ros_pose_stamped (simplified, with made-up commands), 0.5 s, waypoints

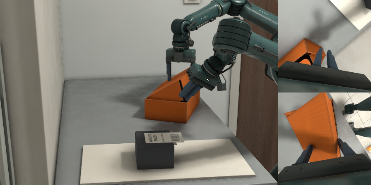R 492 -27 139, -1 0 -100, -100 0 1, 82. L 424 173 135, 65 -1 -76, 59 64 50, 16. Base. Camera 80 1605 600, 32 -90 -30, -94 -34 -1
right_pose: {position: {x: 0.4917, y: -0.0266, z: 0.1391}, orientation: {x: 0.708, y: -0.706, z: -0.006, w: 0.003}}
right_gripper: {position: 0.0821}
left_pose: {position: {x: 0.4240, y: 0.1728, z: 0.1353}, orientation: {x: 0.400, y: 0.849, z: 0.144, w: 0.315}}
left_gripper: {position: 0.0161}
base: {forward: 0.0000, left: 0.0000, turn_left: 0.000}

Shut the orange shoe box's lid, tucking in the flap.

right_pose: {position: {x: 0.4830, y: -0.0282, z: 0.1144}, orientation: {x: 0.703, y: -0.706, z: 0.059, w: -0.061}}
right_gripper: {position: 0.0808}
left_pose: {position: {x: 0.4244, y: 0.1728, z: 0.1351}, orientation: {x: 0.399, y: 0.849, z: 0.144, w: 0.315}}
base: {forward: 0.0001, left: 0.0000, turn_left: 0.000}
